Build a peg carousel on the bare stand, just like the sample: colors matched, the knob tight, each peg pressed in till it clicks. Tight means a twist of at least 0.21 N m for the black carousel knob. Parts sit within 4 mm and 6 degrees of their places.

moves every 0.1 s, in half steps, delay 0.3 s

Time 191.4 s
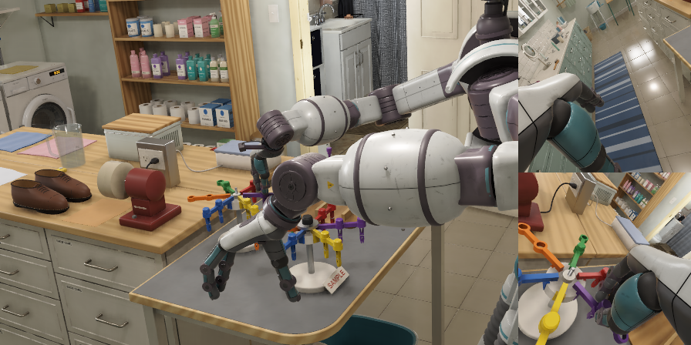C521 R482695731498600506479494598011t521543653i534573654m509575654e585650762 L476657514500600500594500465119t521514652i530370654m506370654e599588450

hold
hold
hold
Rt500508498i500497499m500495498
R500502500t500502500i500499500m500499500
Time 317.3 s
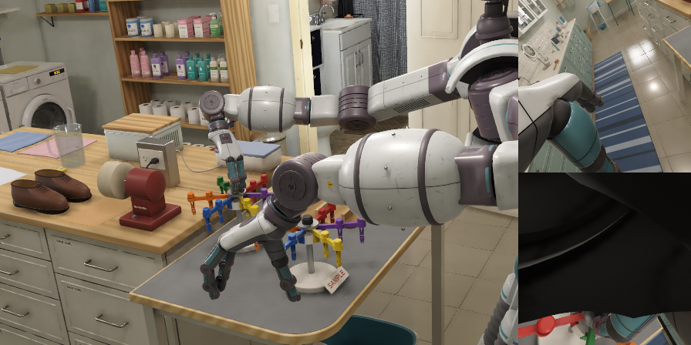C521 R461692734500600500522500403034t521530653i534585655m509585655e557644741 L476657514500600500594500465119t521514652i530370654m506370654e599588450

R500500500i500494500m500495500
Rt500499500i500494500m500495500
Ri500494500m500495500
Ri500494500m500495500
Ri500499500m500495500
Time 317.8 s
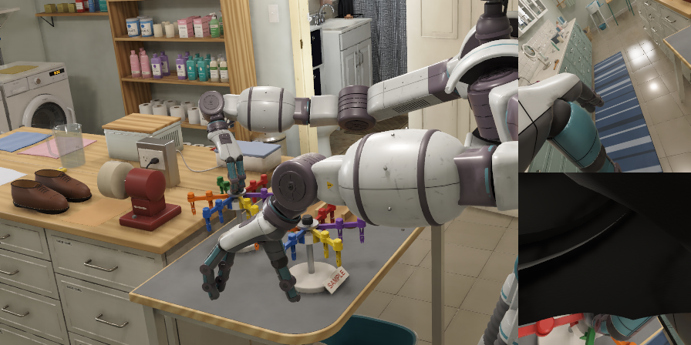C521 R460692734500600500522500403026t521533653i534579655m509580655e557644741 L476657514500600500594500465119t521514652i530370654m506370654e599588450

Rm500495500
Rt500502500i500497499m500499500
Rt500506499i499494498m500498498
Rt501509498i499493498m500497497
Rt501510498i499493498m499495498
hold
Ri499493498
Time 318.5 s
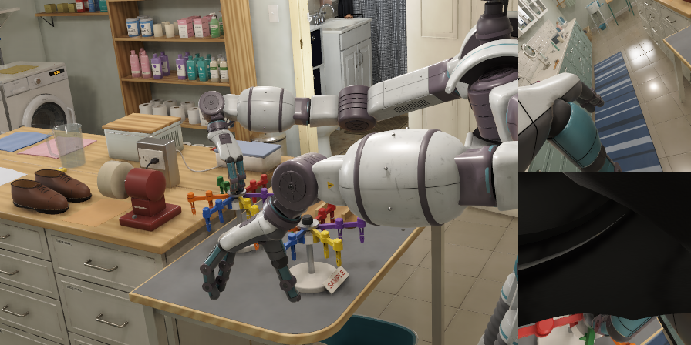C521 R460692734500600500522500403022t521533653i534575655m509575655e557644741 L476657514500600500594500465119t521514652i530370654m506370654e599588450

hold
Rm500496498
R499502502502520501500
R499502502500562500500e564542542
R501502503500598500500
R502500504499610502500
R503500502498610503500
R503500502496606502500e596582513
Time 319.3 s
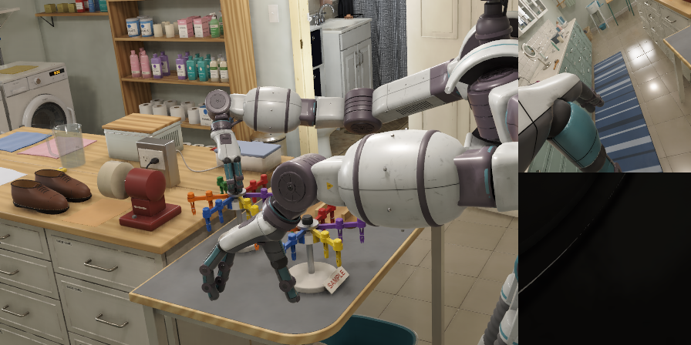C521 R460692734500600501495501400020t521534653i535575655m509574654e562648744 L476658514500600500594500465119t521514652i530370654m506370654e599588450

R503500502496602502500e579584492
R502502501499602502500
R503502499502602501500
R503502499502600501500
R503502499499600502500e516546470
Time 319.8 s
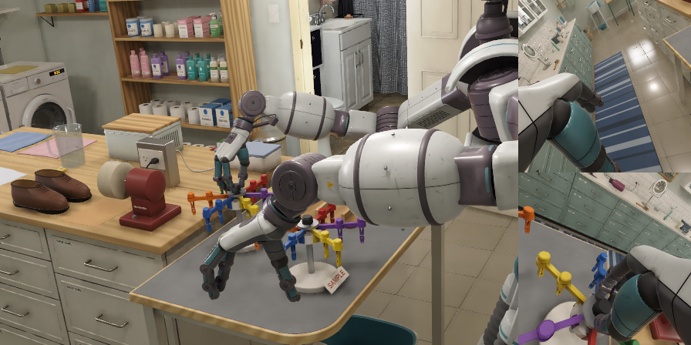C521 R460692734500600500417500444020t520534653i535575655m509575654e586666751 L476657514500600500594500465119t521514652i530370654m506370654e599588450

R503502499500604500500
R501502498501610498500
R502502497503614499500
R501502496503616499500
R499502497502616497500
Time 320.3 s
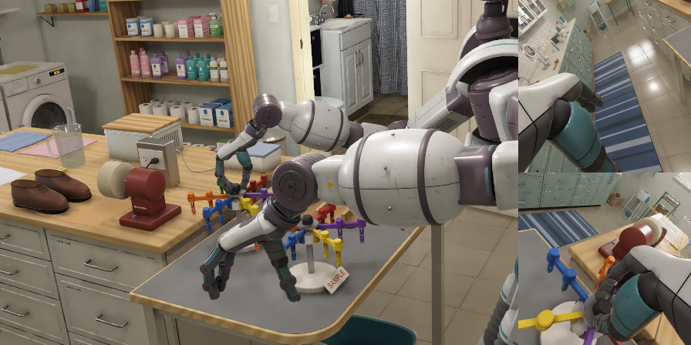C521 R460692734500600499404500530020t520534653i535575655m509575654e592677746 L476657514500600500594500465119t521514652i530370654m506370654e599588450

R498502496503616495500
R499502494503596495500e419486427
R499502494504554498500t503510498i498493498m500497499
hold
hold
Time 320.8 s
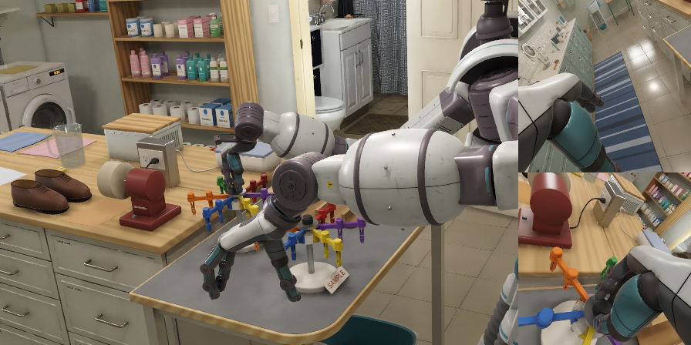C521 R461692735498600498473501596020t520533653i535574655m509575654e576683725 L476657514500600500594500465119t521514652i530370654m506370654e599588450

hold
Rt502505499i499496499m500498500
Rt500501500i500499500m500499500
Rt500499500i500501500m500501500
Rt500499500
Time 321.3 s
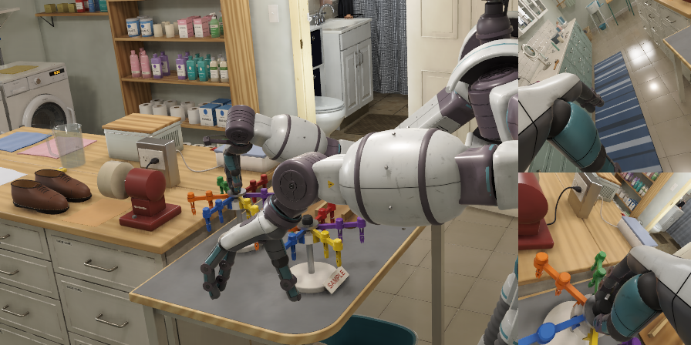C521 R461692734499600500487500599021t520534653i534575655m509575654e571681721 L476657514500600500594500465119t521514652i530370654m506370654e599588450

Rt500499500i500501500m500501500
Rt500498500m500501500
Rt500495500i500504500m500504500
Rt501495500i499510499m500509499
Rt501498500i499511499m500510499
Rt502501500i499506499m500505500
